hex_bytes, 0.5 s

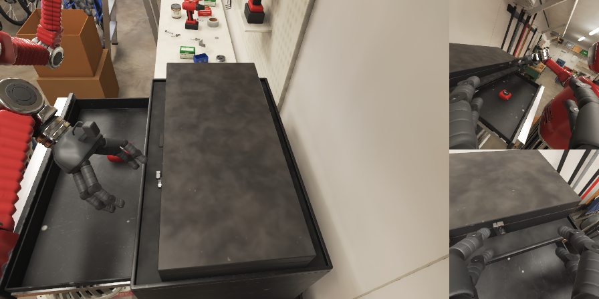R -172 491 308, 72 67 -20, -19 -9 -98, 99, tips 18 -58 146, 18 58 147, -18 58 147, -18 -58 147. L -454 356 842, 44 10 -89, -81 -39 -44, 126, tips 18 74 147, 18 -74 147, -18 -74 147, -18 74 147. Camera 684, 6 77 64, 100 -7 0

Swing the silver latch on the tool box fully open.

7DE7C28147DA81E80A355800800800800800800800800800800800800800800800800800800000800800800800800800800800800800800800
